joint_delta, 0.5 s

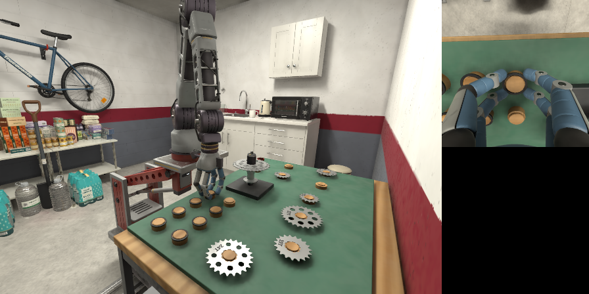R joints 30 24 144 -1 12 -119, 573 -164 33, 0 0 -100, 0 100 0, 25, tips 19 -21 146, 18 20 146, -18 21 146, -18 -21 146. Torso joints 391. Camera 994 -657 359, -59 77 -24, 80 61 1

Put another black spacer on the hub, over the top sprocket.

R482442496502563515497t500502499i500498499m500498499r500502499
